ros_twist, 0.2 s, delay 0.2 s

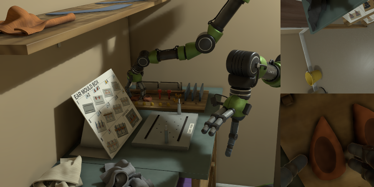R 589 -556 36, -1 1 -100, -65 76 2, 55, tips 0 -36 146, 12 36 147, -12 36 147. L 683 497 234, 66 30 -69, -63 -29 -72, 126, tips 0 75 145, 12 -74 147, -12 -74 147. Base. Camera 1176 1286 690, -30 -90 -31, -94 33 -5

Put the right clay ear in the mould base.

right_twist: {linear: {x: 0.000, y: 0.000, z: 0.000}, angular: {x: 0.00, y: 0.00, z: 0.00}}
right_gripper: {position: 0.052}
right_thumb: {thumb_x: 0.000, thumb_y: 0.012, thumb_z: -0.001}
right_index: {index_x: 0.000, index_y: -0.008, index_z: 0.000}
right_middle: {middle_x: 0.000, middle_y: -0.008, middle_z: 0.000}
left_twist: {linear: {x: -0.001, y: 0.002, z: 0.000}, angular: {x: 0.00, y: 0.00, z: 0.00}}
left_gripper: {position: 0.126}
left_thumb: {thumb_x: 0.000, thumb_y: 0.000, thumb_z: 0.000}
left_index: {index_x: 0.000, index_y: 0.000, index_z: 0.000}
left_middle: {middle_x: 0.000, middle_y: 0.000, middle_z: 0.000}
cmd_vel: {linear: {x: 0.000, y: 0.000}, angular: {z: 0.00}}
